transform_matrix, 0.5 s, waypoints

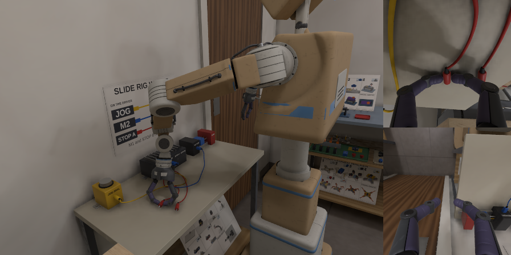R 359 -310 162, 20 0 -98, 0 100 0, 26, tips 0 -21 146, 0 21 146. L 357 398 1, -11 32 -94, -95 -32 0, 14, tips 0 16 130, 0 -15 131. Base. Camera -211 879 550, 60 -73 -32, -78 -62 -6
right matrix: -0.979 -0.002 0.202 0.359 -0.002 1.000 -0.002 -0.310 -0.202 -0.003 -0.979 0.162; gripper: 0.026; thumb: 0.000 -0.021 0.146; index: 0.000 0.021 0.146
left matrix: 0.303 -0.946 -0.113 0.357 -0.889 -0.323 0.325 0.398 -0.344 0.002 -0.939 0.001; gripper: 0.014; thumb: 0.000 0.016 0.130; index: 0.000 -0.015 0.131
base: 0.000 0.000 0.000

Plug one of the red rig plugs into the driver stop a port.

right matrix: -0.979 -0.001 0.202 0.359 -0.002 1.000 -0.003 -0.310 -0.202 -0.003 -0.979 0.162
left matrix: 0.296 -0.949 -0.111 0.358 -0.891 -0.316 0.326 0.398 -0.345 0.002 -0.939 -0.003; gripper: 0.000; thumb: 0.000 0.010 0.126; index: 0.000 -0.002 0.125
